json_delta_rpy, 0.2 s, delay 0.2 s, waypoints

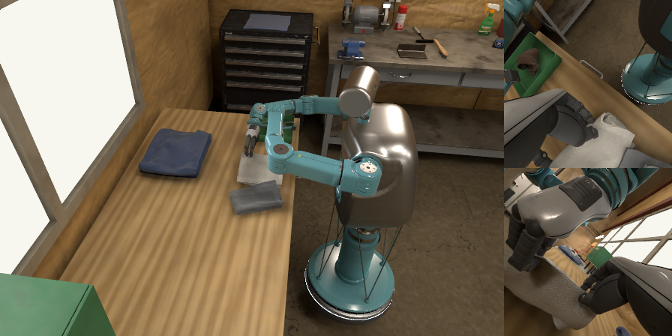R 553 -57 925, 4 59 -81, 5 81 59, 0, tips 16 43 123, 22 59 126, 3 56 125. L 437 -51 922, 4 58 -81, 5 81 58, 3, tips 14 -39 124, 21 -56 124, 4 -56 124. Base. Camera 299 1286 1979, 14 -76 -64, -98 -19 1

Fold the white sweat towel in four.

{"right": {"position": {"x": -1.3, "y": -17.7, "z": -20.8}, "rotation": {"roll": 1.6, "pitch": -0.1, "yaw": 0.0}, "thumb": {"thumb_x": 4.4, "thumb_y": 31.7, "thumb_z": -18.9}, "index": {"index_x": -2.0, "index_y": -26.1, "index_z": -13.5}, "middle": {"middle_x": 1.9, "middle_y": -12.1, "middle_z": -6.4}}, "left": {"position": {"x": -1.9, "y": -17.0, "z": -19.1}, "rotation": {"roll": 2.0, "pitch": 0.0, "yaw": -0.1}, "grip": 0.00, "thumb": {"thumb_x": 5.6, "thumb_y": -37.4, "thumb_z": -20.6}, "index": {"index_x": -1.4, "index_y": 21.8, "index_z": -11.2}, "middle": {"middle_x": 0.8, "middle_y": 11.1, "middle_z": -5.3}}, "base": {"forward": 0.0, "left": 0.2, "turn_left": 0.0}}
